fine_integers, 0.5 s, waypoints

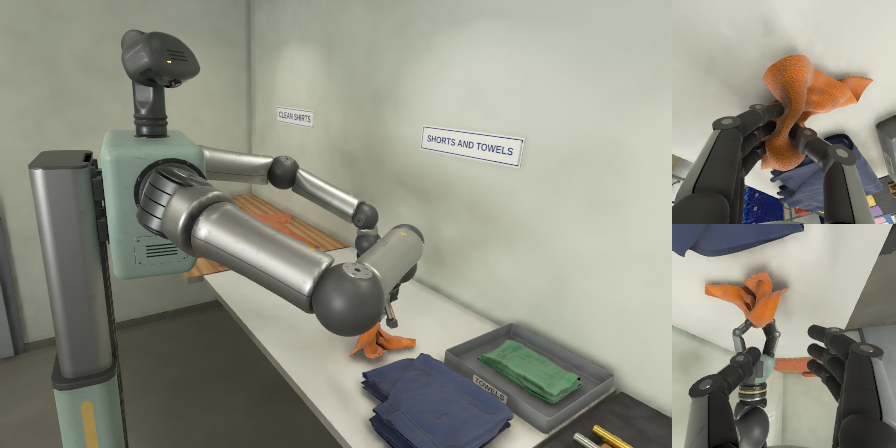R 518 -155 199, 10 64 -76, -100 6 -8, 54, tips 0 -37 145, 23 35 147, 0 35 146, -23 35 146. L 602 -44 79, 0 -19 -98, 85 -52 10, 9, tips 0 11 143, 23 -9 145, 0 -15 147, -23 -13 146. Base. Camera -1 -997 722, 43 85 -30, 90 -43 5
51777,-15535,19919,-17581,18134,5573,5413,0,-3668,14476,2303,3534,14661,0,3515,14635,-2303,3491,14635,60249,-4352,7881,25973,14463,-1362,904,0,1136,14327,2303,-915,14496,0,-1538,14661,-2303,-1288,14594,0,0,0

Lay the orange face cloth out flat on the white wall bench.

51738,-15481,19971,-17567,18142,5540,5473,0,-3710,14481,2303,3565,14665,0,3545,14640,-2303,3522,14639,59237,-1286,14898,25490,15510,-1020,0,0,317,13988,2303,-779,14493,0,-750,14453,-2303,-688,14394,46,-33,-1
